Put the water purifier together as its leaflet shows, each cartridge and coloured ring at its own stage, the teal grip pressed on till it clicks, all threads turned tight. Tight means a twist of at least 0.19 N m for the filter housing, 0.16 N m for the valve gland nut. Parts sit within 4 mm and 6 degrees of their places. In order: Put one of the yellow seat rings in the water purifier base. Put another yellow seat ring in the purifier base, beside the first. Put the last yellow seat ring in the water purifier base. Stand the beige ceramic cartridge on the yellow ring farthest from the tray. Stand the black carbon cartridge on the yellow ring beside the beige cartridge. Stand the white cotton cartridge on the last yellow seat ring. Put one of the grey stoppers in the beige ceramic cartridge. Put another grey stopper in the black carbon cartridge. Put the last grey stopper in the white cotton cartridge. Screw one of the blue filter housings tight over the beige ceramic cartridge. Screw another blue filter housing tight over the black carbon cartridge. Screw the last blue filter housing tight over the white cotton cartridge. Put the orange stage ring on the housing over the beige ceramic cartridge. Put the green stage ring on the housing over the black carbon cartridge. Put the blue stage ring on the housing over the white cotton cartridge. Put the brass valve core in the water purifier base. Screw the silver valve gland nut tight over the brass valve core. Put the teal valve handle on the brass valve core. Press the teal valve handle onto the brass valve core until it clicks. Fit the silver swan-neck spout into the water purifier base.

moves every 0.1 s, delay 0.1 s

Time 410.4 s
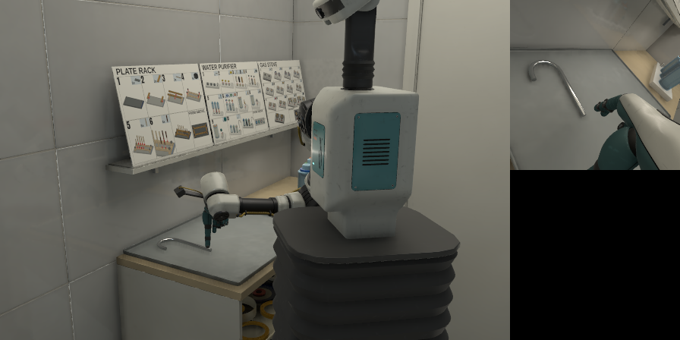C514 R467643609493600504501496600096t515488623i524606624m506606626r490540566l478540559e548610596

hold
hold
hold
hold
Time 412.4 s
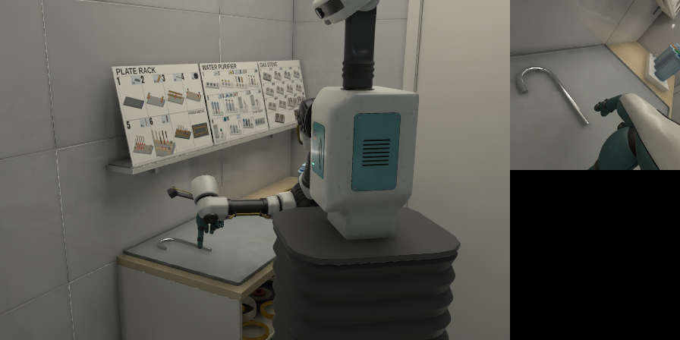C514 R460648619490599507521496598096t515488623i524606624m506606626r490540566l478540559e537610597

R467513534500518502500
R464512533500518502500
R462509528500515502500
R463506523500512501500
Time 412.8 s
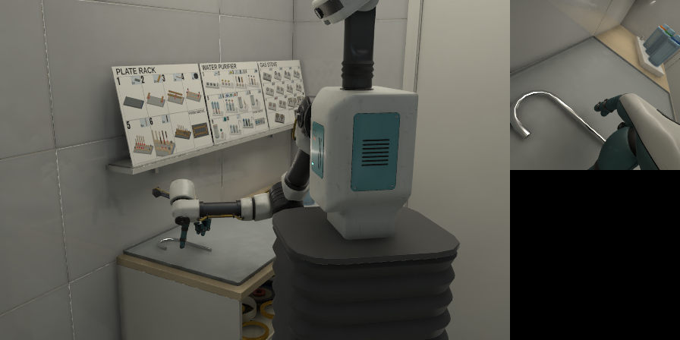C514 R446654634490599509546497589096t515488623i524606624m506606626r490540566l478540559e517609591

R466503518500510501500
R470503515500509501500
R478502511501506501500
R488501505501503500500
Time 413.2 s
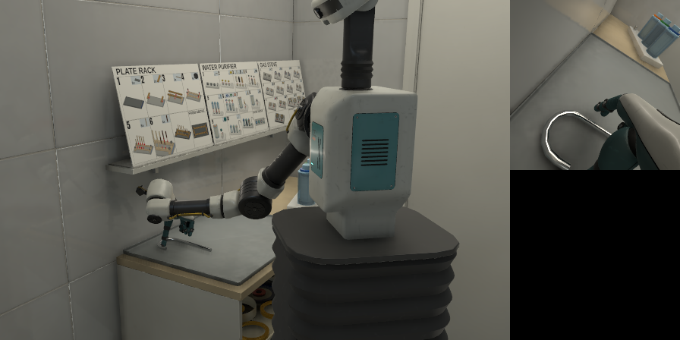C514 R433657641490599509557498582096t515488623i524606624m506606626r490540566l478540559e497601584

hold
hold
hold
hold
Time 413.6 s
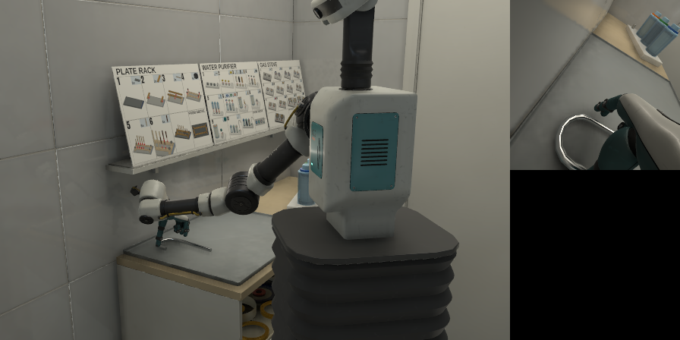C514 R431657642491599510559497581096t515488623i524606624m506606626r490540566l478540559e495600583

hold
R501497499
R502497499
R503497500
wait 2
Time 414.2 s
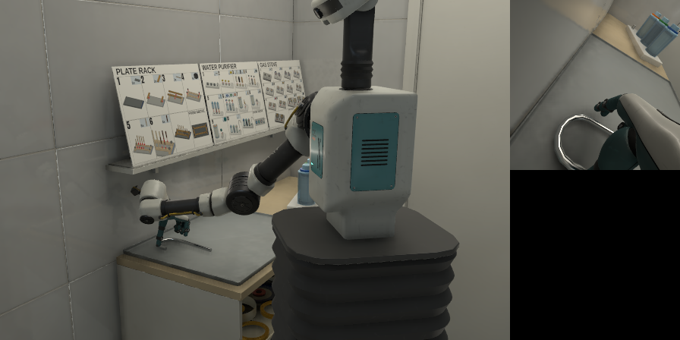C514 R431657642490599510559497581096t515488623i524606624m506606626r490540566l478540559e495600584

hold
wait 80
R502504498500500501500
R503511498
R503515498
